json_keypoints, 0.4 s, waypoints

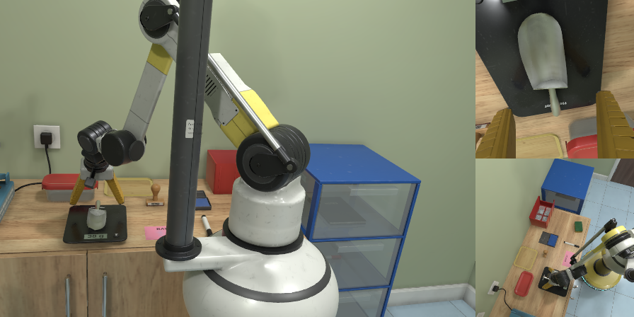R 498 361 773, 39 1 -92, -1 100 0, 110. Camera -731 310 1378, 90 -28 -34, -25 -96 11
{"arm": {"points": [451.6, 360.3, 883.4, 499.0, 296.0, 772.8, 497.6, 426.0, 773.0]}}

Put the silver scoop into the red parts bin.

{"arm": {"points": [458.2, 361.3, 861.9, 504.2, 330.1, 751.6, 505.5, 389.2, 751.2]}}
